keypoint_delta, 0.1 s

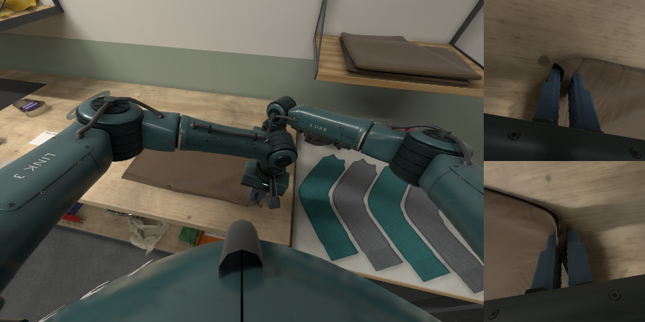R 63 500 439, -19 98 3, 96 19 -18, 8. L 39 496 298, -20 98 4, -96 -20 20, 11. Base. Head 0 49. Camera 1183, 0 75 66, 100 0 0

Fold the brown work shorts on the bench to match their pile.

R494485501511503500503500501 L495486501510502498500499500 B500500500 E501500
